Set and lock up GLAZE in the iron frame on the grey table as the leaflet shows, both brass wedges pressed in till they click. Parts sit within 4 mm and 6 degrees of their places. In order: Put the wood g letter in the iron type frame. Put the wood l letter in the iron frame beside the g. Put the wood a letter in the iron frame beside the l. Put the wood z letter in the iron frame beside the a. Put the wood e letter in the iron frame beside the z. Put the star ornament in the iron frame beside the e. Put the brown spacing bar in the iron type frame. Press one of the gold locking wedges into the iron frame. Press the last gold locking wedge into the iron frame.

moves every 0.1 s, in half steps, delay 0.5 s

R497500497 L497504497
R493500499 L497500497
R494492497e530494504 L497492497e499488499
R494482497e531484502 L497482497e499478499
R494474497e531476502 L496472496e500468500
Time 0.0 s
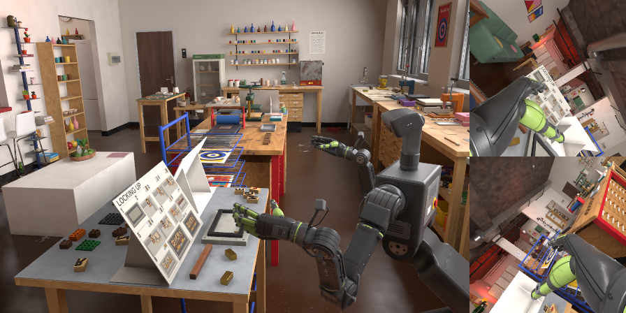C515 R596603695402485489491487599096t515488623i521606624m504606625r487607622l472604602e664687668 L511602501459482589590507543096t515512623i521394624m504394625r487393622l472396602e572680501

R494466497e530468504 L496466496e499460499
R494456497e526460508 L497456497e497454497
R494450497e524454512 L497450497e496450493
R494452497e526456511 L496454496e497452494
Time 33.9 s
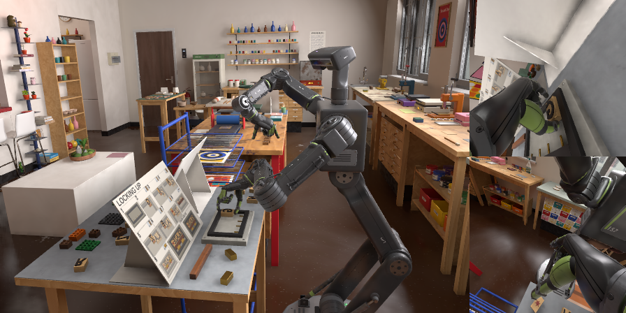C515 R533594691507593537599496490072t515488623i515606624m506543574r490540566l479539560e553528722 L487650606474590465596521484037t515489624i515418626m506457574r490460566l479461559e526611543

R485488530497528503500 L501458499
R475482551494546506500t500514501i500487501 L500430494503502503500
R467476566492560509500t500512500i500487500 L497408489509504506500e484462476
R462472577492570509500t500513500i500486500 L494390477516508507500e489450456
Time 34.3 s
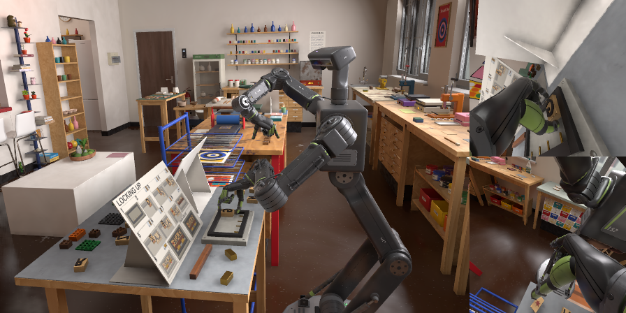C515 R533594691507593537599496490072t515488623i515606624m506543574r490540566l479539560e553528722 L488650606474590465596521484037t515489624i515418626m506457574r490460566l479461559e526611542

R460472578492572509500t500513500i500488500 L492382468519510510500e499448441
R462472577492572509500t500512500i500495500 L492380462523512511500e509446433
R462474577493572510500t500503500i500495500 L491380461524512512500e516446432
R462476577493572510500t500502500i500496500e519528527 L489378459526512514500e526446427
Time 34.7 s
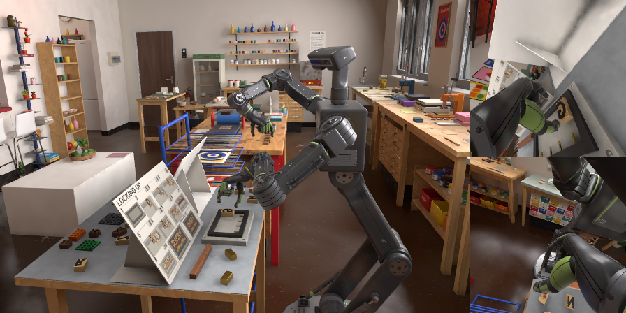C515 R529592699513594531594498465051t515501624i515592625m506543574r490540566l479539560e557529727 L487639605473590467596523483037t515489624i515418626m506457574r490460566l479461559e525608541

R462478577496572510500t500502500e516530524 L488382458526512514500e534446427
R462480580497574511500i500497500e514530522 L488392461524514512500
R463482576500572511500t501516497i501484497m500500498r500500498l500501498e517522517 L490406465523512511500
R463484576502572513500t500506499i500494499m501500500r500500499l500501499 L494430472517508508500
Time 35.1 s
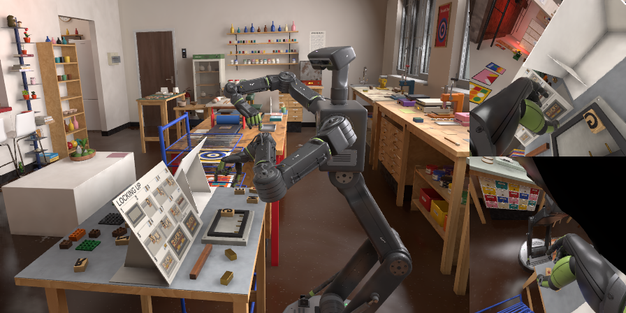C515 R520586715520597515562499421029t515517625i515578625m506543574r490540566l479539560e564533735 L485614600464592484592533480037t515489624i515418626m506457574r490460566l479461559e524597530

R463484576503574514500t499498500i499503500m500500501r500500501l500500501 L497452480511506505500
R461486574504574513500r500500501l500500501e516514515 L498476490
R461488574504572513500t500495501i499506501 L499492496504500501500
R463488570504570513500
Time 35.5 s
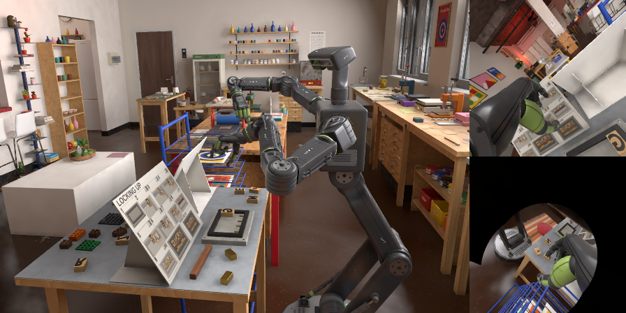C515 R512582732517599501512499401025t515519624i516574625m506543574r490540566l479539560e569539741 L482590592455589504587545478037t515489624i515418626m506457574r490460566l479461559e531586514

R466486564506566511500e519508512 L501500499500500500500
R475488548506550508500
R482492530504532507500
R490494513503516506500
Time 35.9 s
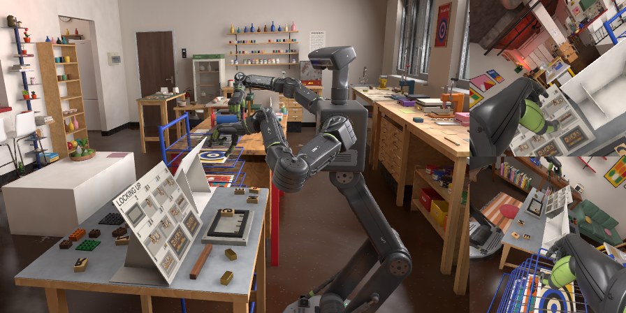C515 R503579749507600495458499409023t515520624i515573625m506543574r490540566l478539560e573542744 L481581589452587512584550478037t515489624i515418626m506457574r490460566l479461559e537581508

hold
hold
hold
R501498496500500500500
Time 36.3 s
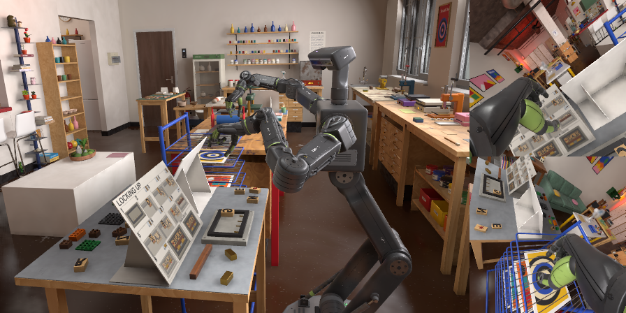C515 R496577762499600497424497435024t515520624i515574625m506543574r490540566l478539559e577544747 L481581589452587512584550479037t515489624i515418626m506457574r490460566l479461559e537581508

hold
B501500502
R503496497 B503500509
B507501519
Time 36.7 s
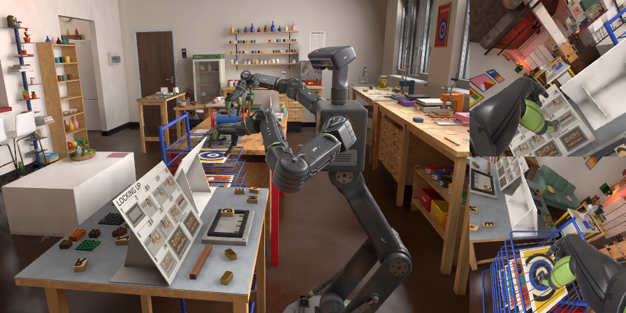C515 R495577763497600498422496438024t515520624i515574625m506543574r490540566l478539559e578544747 L481581589452587512584550479037t515489624i515418626m506457574r490460566l479461559e537581508

B511501529
B515501539
B518503549
B521504557
B523505565
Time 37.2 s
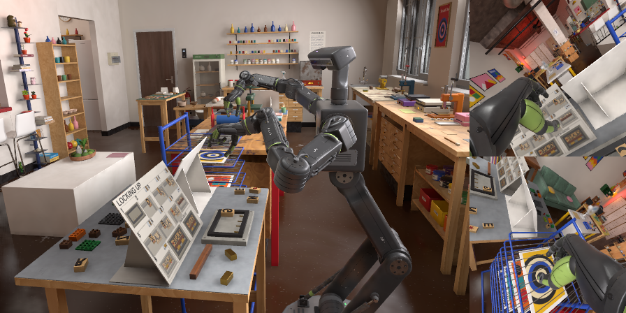C515 R492577761497600497423496437024t515520624i515574625m506543574r490540566l478539559e576544747 L481581587452587511584550480037t515489624i515418626m506457574r490460566l479461559e538581507

B525505570
B527504573
B528502576
B529502579
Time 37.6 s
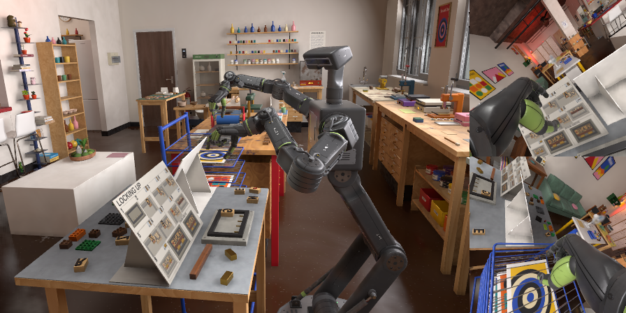C515 R470577749497600496431495428024t515520624i515574625m506543574r490540566l478539559e556543744 L481580575450587505586550490037t515489624i515418626m506457574r490460566l479461559e545581501

B530502580
B529502581
B528502579
B527503576
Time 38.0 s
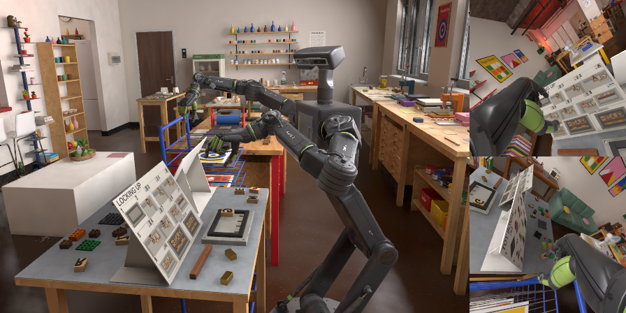C515 R435576714498600497448496415024t515520624i515574625m506543574r490540566l478539559e519543728 L482581546451587494586550510037t515489624i515418626m506457574r490460566l479461559e563581489

B527503572
B525503568
B522502560
B520502553
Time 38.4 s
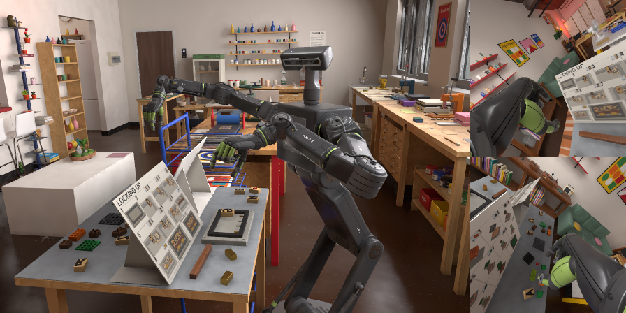C515 R403577671499600496470496405024t515520624i515574625m506543574r490540566l478539559e483543704 L490581519453587482581550530037t515489624i515418626m506457574r490460566l479461559e582581483

B517501545
B513501537
B509501527
B506501517
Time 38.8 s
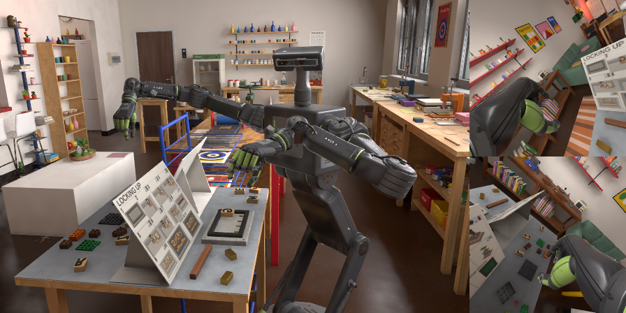C515 R386577626500600496491496400024t515520624i515574625m506543574r490540566l478539559e456543676 L502581496458587473573550546037t515489624i515418626m506457574r490460566l479461559e602581481

hold
hold
hold
hold
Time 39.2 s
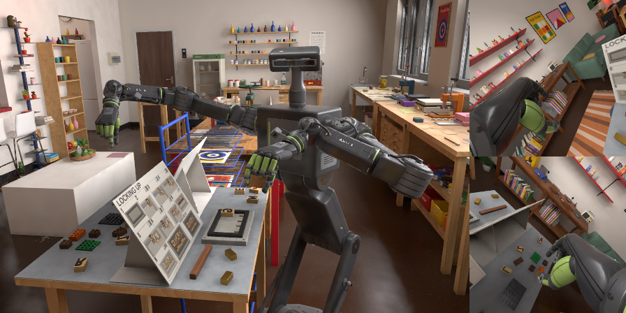C515 R380577599501600496504496400024t515520624i515574625m506543574r490540566l478539559e442543655 L512581485462587468567550555037t515489624i515418626m506457574r490460566l479461559e613581482

hold
hold
hold
hold
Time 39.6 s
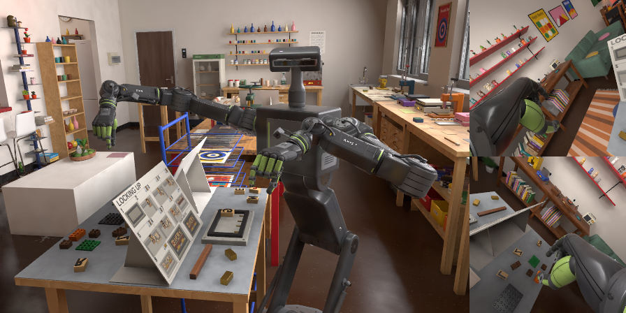C515 R380577595500600496506496400024t515520624i515574625m506543574r490540566l478539559e440543650 L514581484462587467566550557037t515489624i515418626m506457574r490460566l479461559e616581483

hold
R506520500 L503504494
R513540501500502500500
R518568507 L500504494
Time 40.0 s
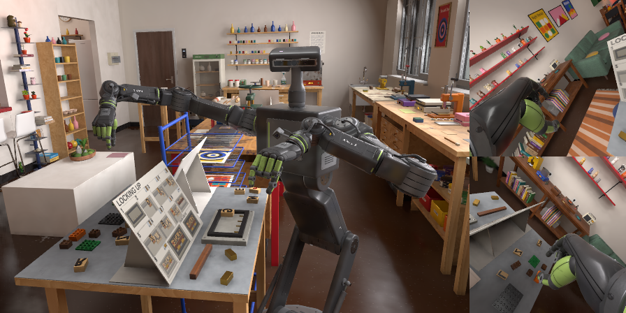C515 R380577595501600496506496400024t515520624i515574625m506543574r490540566l478539559e440543650 L514581483462587467566550557037t515489624i515418626m506457574r490460566l479461559e616581483

R521588510500502500500
R526604511500504500500
R524608510500504500500
R520610508500504500500
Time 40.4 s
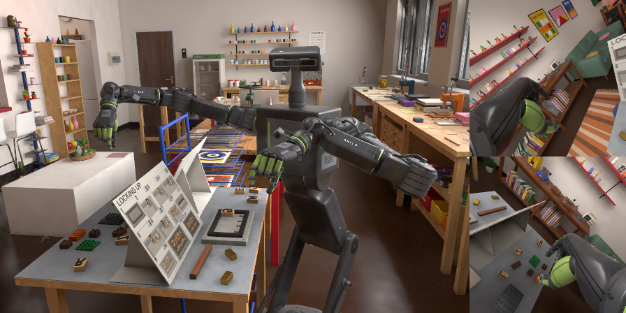C515 R381579595501600496505496400024t515520624i515574625m506543574r490540566l478539559e440543651 L514581483462587467566550557037t515489624i515418626m506457574r490460566l479461559e616581483

R516610504
R513612501500502500500
R510612501
R509608503501502501500
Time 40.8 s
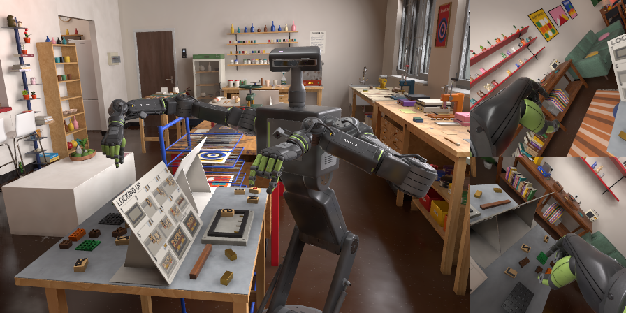C515 R386598598500600496503496400024t515520624i515574625m506543574r490540566l478539559e441551662 L514581483462587467566550557037t515489624i515418626m506457574r490460566l479461559e616581483

R509596503
R507572501500502500500
R504550499
R503524497
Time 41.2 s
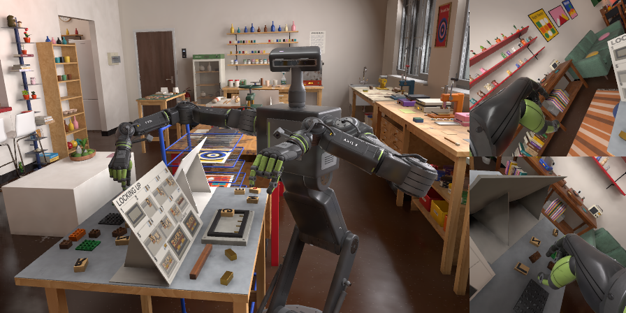C515 R389622599501600496501496400024t515520624i515574625m506543574r490540566l478539559e442559667 L514581483462587467566550557037t515489624i515418626m506457574r490460566l479461559e616581483

hold
R500502497
hold
R500504494
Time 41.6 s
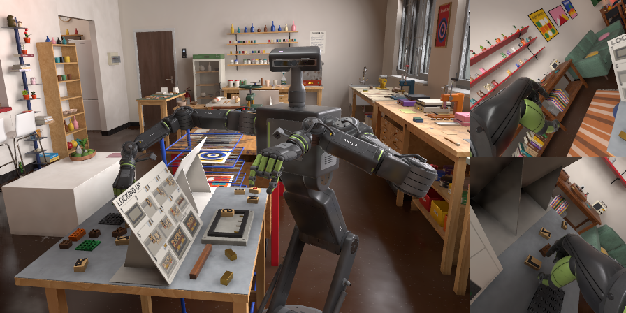C515 R390641600500600497500497400024t515520624i515574625m506543574r490540566l478539559e441564666 L514581483462587467566550557037t515489624i515418626m506457574r490460566l479461559e616581483

R504512487
R508524477
R510534473500500500500
R507538476
R505540483
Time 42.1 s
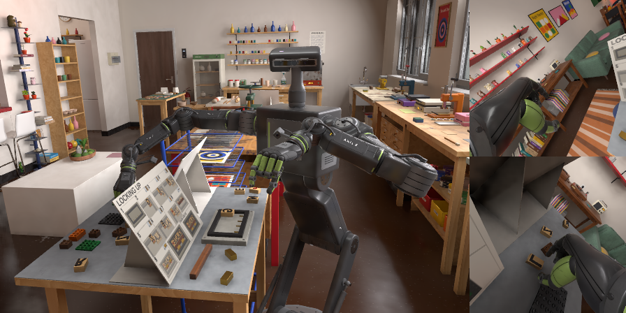C515 R391643600500600497500497400024t515520624i515574625m506543574r490540566l478539559e441565665 L514581483462587467566550557037t515489624i515418626m506457574r490460566l479461559e616581483

R503538491
R503534497
R501528499
R501516496
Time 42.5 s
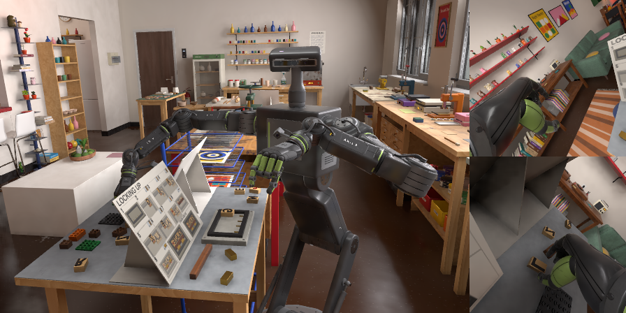C515 R392648597500600497500497400024t515520624i515574625m506543574r490540566l478539559e440567662 L514581483462587467566550557037t515489624i515418626m506457574r490460566l479461559e616581483

hold
hold
Rt500507500i500494500
Rt500513500i500488500
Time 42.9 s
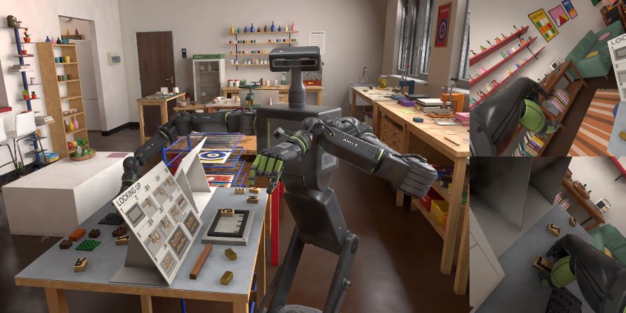C515 R392655595500600496500496400024t515520624i515574625m506543574r490540566l478539559e439570659 L514581483462587467566550557037t515489624i515418626m506457574r490460566l479461559e616581483

Rt500512500i501488500
Rt500502499i500497499
Rt500506498i501493498m500500499r500500499l501500499
Rt501513496i502487496m500500497r500500497l501500497
Rt501517495i502484495
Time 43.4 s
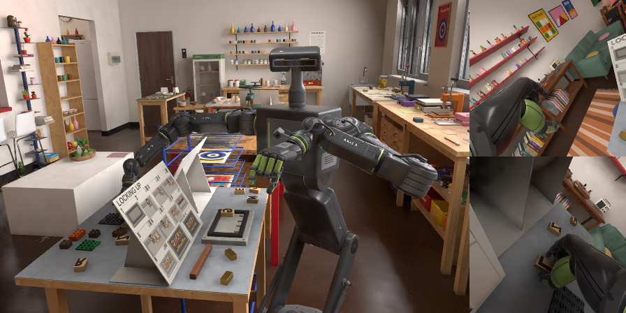C515 R392657595500600496500496400023t515521624i515573625m506543574r490540566l478539559e438571658 L514581483462587467566550557037t515489624i515418626m506457574r490460566l479461559e616581483

Rt502517495m500500497r500500497l501500497
Rt502517495m500500497r500500497l501500498
Rm500500497l500500498
Rm500500497r500500497l500500498
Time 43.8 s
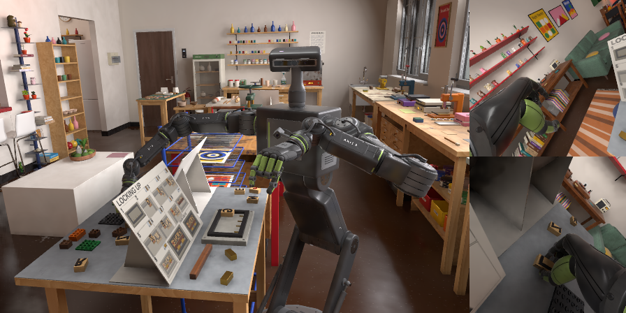C515 R392657595500600496500496400012t515528624i515566625m506543574r490540566l479539559e438571658 L514581483462587467566550557037t515489624i515418626m506457574r490460566l479461559e616581483

hold
Rm500500497r500501497l500501498
R501502496
R500504492m500500497r500501498l500501498
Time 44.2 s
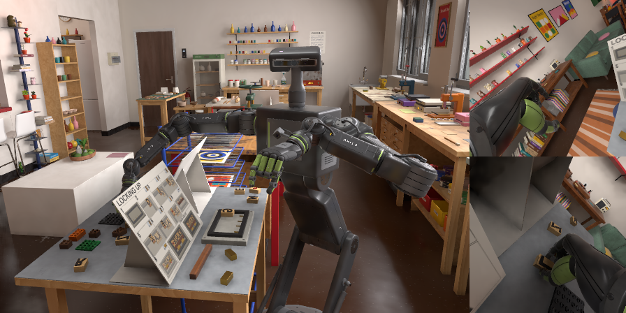C515 R392657595500600496500496400010t515529624i515565625m506544570r490540562l479539556e438571658 L514581483462587467566550557037t515489624i515418626m506457574r490460566l479461559e616581483

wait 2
Rm500501498r500501499l500501499
hold
R501500499
R501486499r499501499
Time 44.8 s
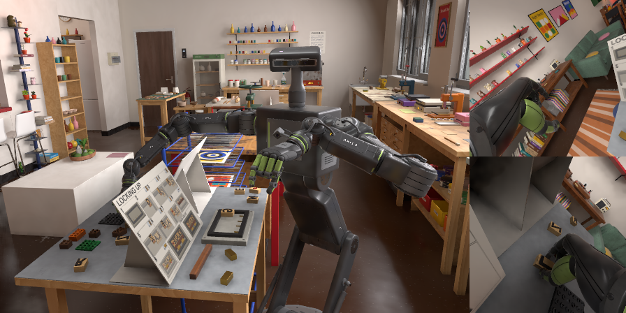C515 R392657595500600496500496400010t515529624i515565625m506544565r490541558l478540552e438571658 L514581483462587467566550557037t515489624i515418626m506457574r490460566l479461559e616581483

R501468496
R501446496
R501428499
R497414503
R494408506
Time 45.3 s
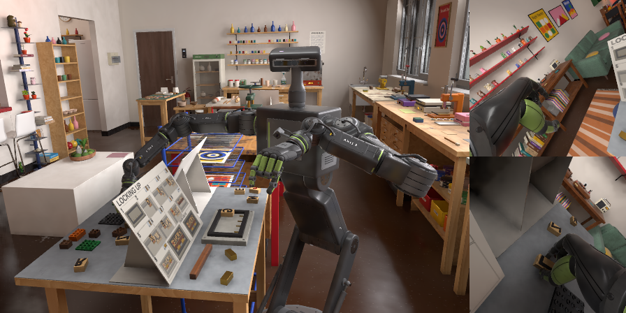C515 R392656595500600496500496400011t515529624i515565625m506545563r490542556l478542551e438571658 L514581483462587467566550557037t515489624i515418626m506457574r490460566l479461559e616581483

R492404506500498500500
R490400507
R490400507
R490400507501498499500
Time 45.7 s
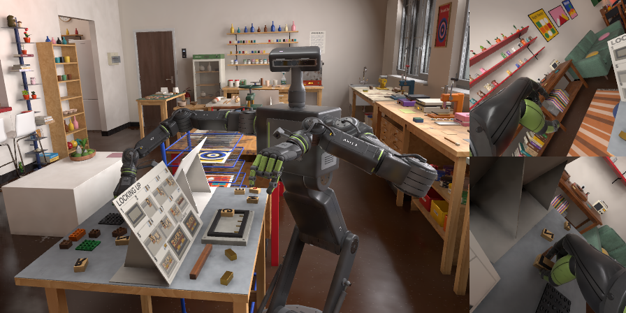C515 R392643595500600496500496400010t515529624i515565625m506545563r490542556l478542551e440566662 L514581483462587467566550557037t515489624i515418626m506457574r490460566l479461559e616581483

R486400506501496499500
R482400502
R477402498500496500500
R473406496
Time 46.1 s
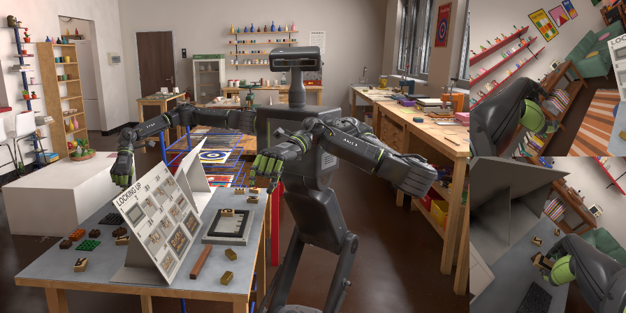C515 R390622597499600496501496400010t515529624i515565625m506545563r490542556l478542551e442561667 L514581483462587467566550557037t515489624i515418626m506457574r490460566l479461559e616581483

R472410495499496499500
R474420495
R480442495500498500500
R487464493
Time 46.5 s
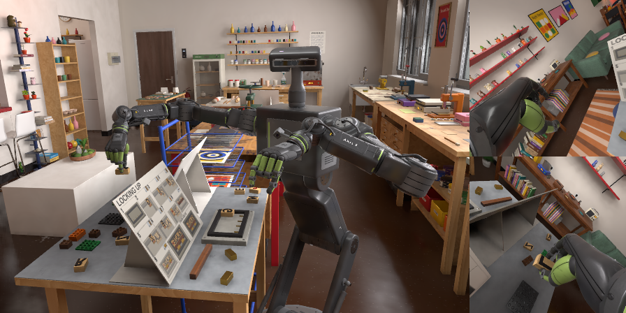C515 R387599599500600496503496400010t515529624i515565625m506545563r490542556l478542551e442556666 L514581483462587467566550557037t515489624i515418626m506457574r490460566l479461559e616581483

R494482494
hold
hold
hold
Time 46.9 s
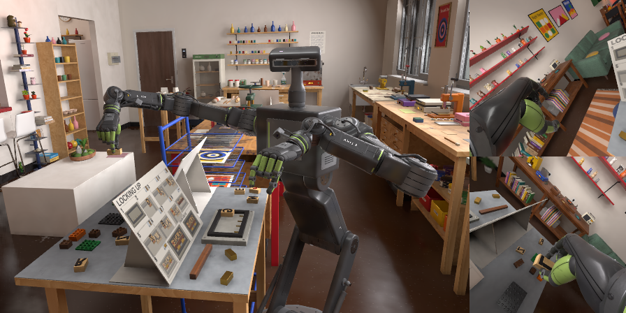C515 R381581599501600494505494400010t515529624i515565625m506545563r490542556l478542551e440549657 L514581483462587467566550557037t515489624i515418626m506457574r490460566l479461559e616581483

hold
R499502496
R499504496
hold
hold
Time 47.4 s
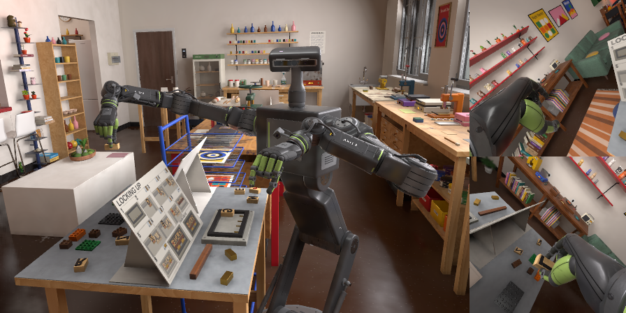C515 R380577598500600495505495400010t515529624i515565625m506545563r490542556l478542551e439547653 L514581483462587467566550557037t515489624i515418626m506457574r490460566l479461559e616581483

hold
B499501498
B497502491
B495505481
B492508471
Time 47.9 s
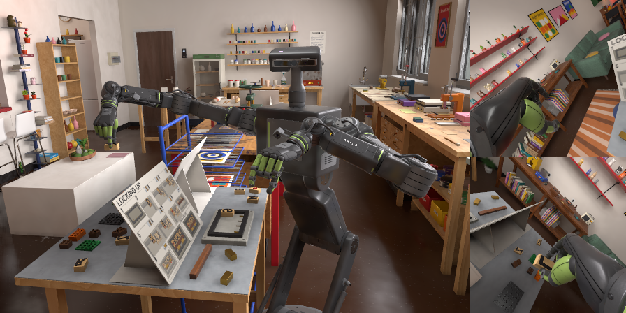C515 R380577598500600495505495400010t515529624i515565625m506545563r490542556l478542551e439547653 L514581483462587467566550557037t515489624i515418626m506457574r490460566l479461559e616581483

B489511461
B486513452
R501500496 B484516444
B482518437
B481520431
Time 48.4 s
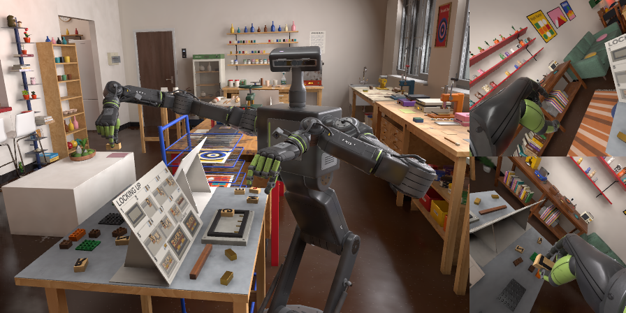C515 R381578603500600495503495400010t515529624i515565625m506545563r490542556l478542551e442547657 L512581485462587468567550555037t515489624i515418626m506457574r490460566l479461559e615581482

B480521426
B479522423
B478523420
B478523419
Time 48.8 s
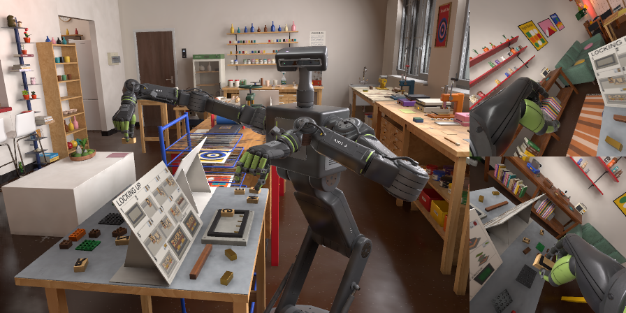C515 R391577628499600495489495401010t515529624i515565625m506545563r490542556l478542551e459547672 L505580492458587474574550545037t515489624i515418626m506457574r490460566l479461559e606581475

B478523418
B480524419
B480523423
R526486473 B480521428
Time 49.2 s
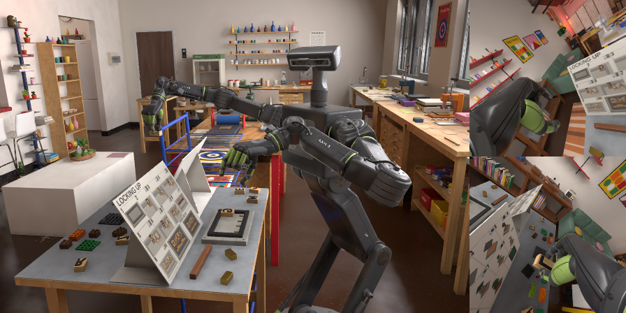C515 R413577664498600495467495406010t515529624i515565625m506545563r490542556l478542551e489547692 L494581506453587484582550528037t515489624i515418626m506457574r490460566l479461559e589581468

R515500481501498499500 L505508483 B480518433
B482516440
L489510500 B485514448
B488511456
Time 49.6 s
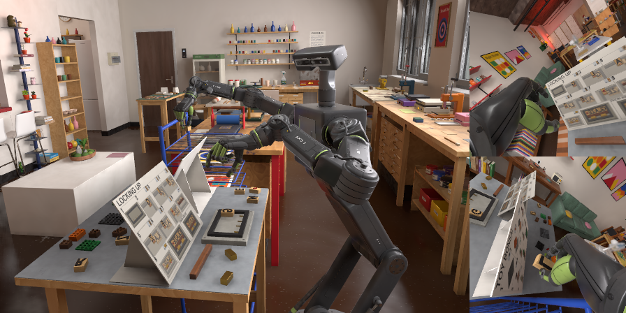C515 R442579700498600495445494417010t515529624i515565625m506545563r490542556l478542551e529547708 L484581527451587495587549506037t515489624i515418626m506457574r490460566l479461559e574580463

B491509465
L500506489 B493507474
B495504484
hold
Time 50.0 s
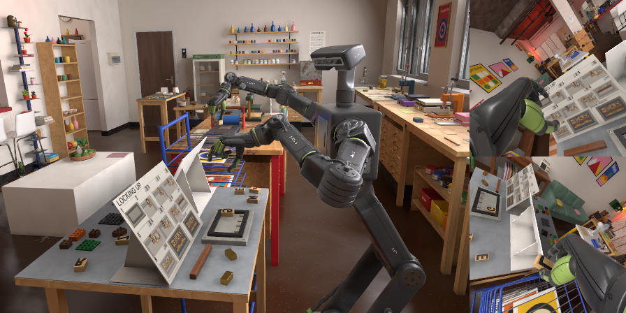C515 R479577717496600496430495429010t515529624i515565625m506545563r490542556l478542551e563547712 L485580540450587506586550489037t515489624i515418626m506457574r490460566l479461559e558580461

hold
hold
hold
hold
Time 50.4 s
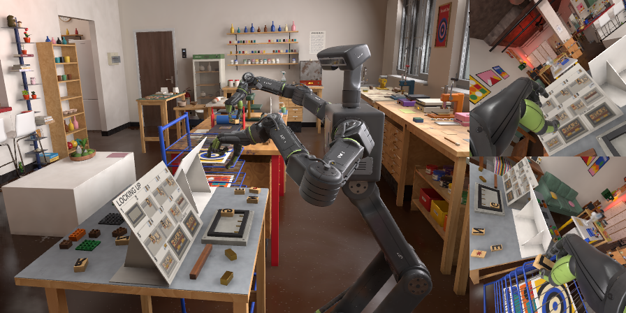C515 R497577726496600496423495437010t515529624i515565625m506545563r490542556l478542551e582547711 L483581550451587511584550480037t515489624i515418626m506457574r490460566l479461559e549580463

hold
hold
hold
hold
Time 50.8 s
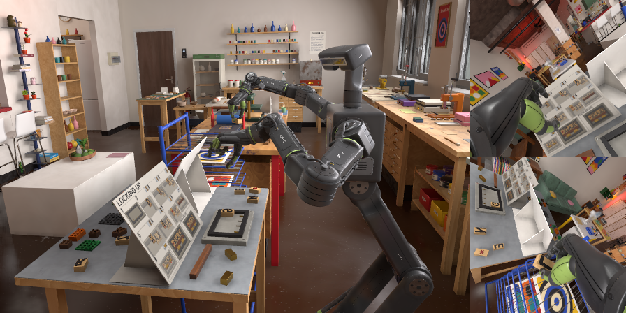C515 R499578727496600496422495438010t515529624i515565625m506545563r490542556l478542551e583547711 L483581551452587511584550479037t515489624i515418626m506457574r490460566l479461559e548580463

hold
L500504492
R501500487500498500500
R493496479500494503500
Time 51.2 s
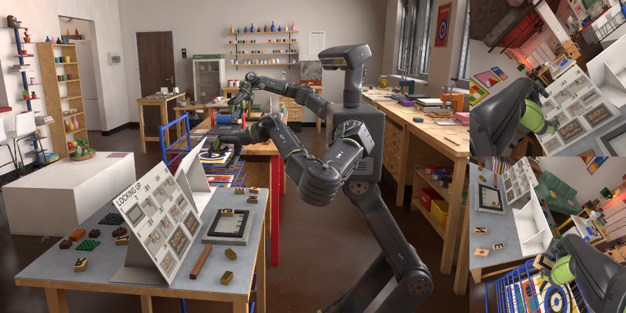C515 R499577727496600497422495438010t515529624i515565625m506545563r490542556l478542551e584547711 L484581550452587511584550479037t515489624i515418626m506457574r490460566l479461559e548579463

R481492468499488507500
R468486452496482510500
R458482440495478511500e446496475
R448474427493476516500e440490470
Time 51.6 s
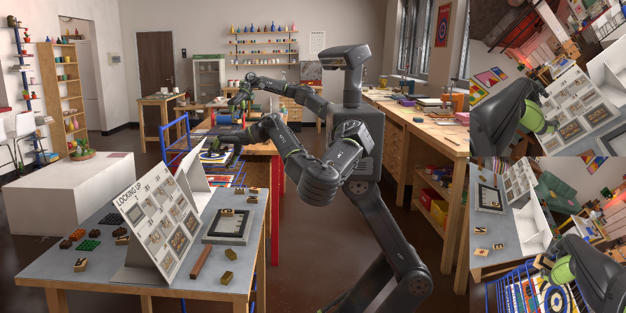C515 R499578727496600497422495438010t515529624i515565625m506545563r490542556l478542551e584547711 L484581551452587511584550479037t515489624i515418626m506457574r490460566l479461559e548579463

R441462417490476521500e439492466
R436454408486476526500e436498463
R435446401483480531500e443498467
R435436398479486536500e457500472
